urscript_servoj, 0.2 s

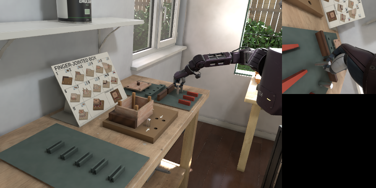R joints 112 109 -122 111 51 -49 14, 359 -522 83, -2 -34 -94, 100 -6 0, 4, tips 13 27 104, 13 50 105, 5 37 57, -8 34 51, -18 33 46. Torso joints 709. Base. Camera 614 817 549, -2 -93 -37, -100 0 5
servoj([1.9519, 1.8952, -2.1339, 1.9437, 0.8869, -0.8580, 0.2529])
rq_move(242)
set_thumb([0.013, 0.027, 0.104])
set_index([0.013, 0.050, 0.105])
set_middle([0.005, 0.037, 0.057])
set_ring([-0.008, 0.034, 0.051])
set_little([-0.018, 0.033, 0.046])
set_torso([0.709])
set_base([0.000, 0.000, 0.0000])

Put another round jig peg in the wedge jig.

servoj([1.9748, 1.8902, -2.0026, 2.0178, 0.9603, -1.0213, 0.2266])
rq_move(255)
set_thumb([0.014, 0.040, 0.100])
set_index([0.015, 0.038, 0.100])
set_middle([0.005, 0.037, 0.056])
set_ring([-0.008, 0.034, 0.050])
set_little([-0.018, 0.033, 0.045])
set_torso([0.710])
set_base([0.000, 0.000, 0.0003])
